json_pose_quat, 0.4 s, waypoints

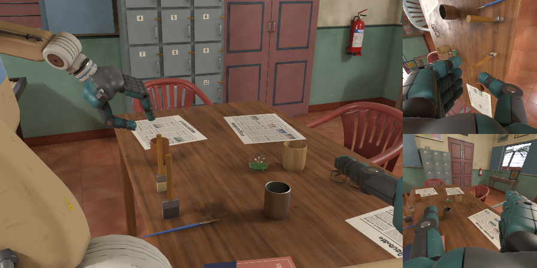R 690 -200 353, 52 85 -7, 85 -52 5, 156, tips 0 -96 181, 43 93 184, 14 93 184, -14 93 184, -43 93 184. L 369 436 279, 67 7 -74, -74 10 -66, 39, tips 0 34 180, 43 -30 183, 14 -30 183, -14 -30 183, -43 -30 183. Camera 231 -554 601, 30 88 -36, 95 -32 -1
{"right": {"position": [0.690, -0.200, 0.353], "rotation": [0.317, -0.630, -0.373, -0.603], "gripper": 0.156, "thumb": [0.000, -0.096, 0.181], "index": [0.043, 0.093, 0.184], "middle": [0.014, 0.093, 0.184], "ring": [-0.014, 0.093, 0.184], "little": [-0.043, 0.093, 0.184]}, "left": {"position": [0.369, 0.436, 0.279], "rotation": [0.289, -0.637, 0.682, -0.216], "gripper": 0.039, "thumb": [0.000, 0.034, 0.180], "index": [0.043, -0.030, 0.183], "middle": [0.014, -0.030, 0.183], "ring": [-0.014, -0.030, 0.183], "little": [-0.043, -0.030, 0.183]}}

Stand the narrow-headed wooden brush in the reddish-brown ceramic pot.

{"left": {"position": [0.379, 0.442, 0.271], "rotation": [0.296, -0.479, 0.815, -0.134], "gripper": 0.040, "thumb": [0.000, 0.034, 0.181], "index": [0.043, -0.032, 0.183], "middle": [0.014, -0.032, 0.183], "ring": [-0.014, -0.032, 0.183], "little": [-0.043, -0.032, 0.183]}}
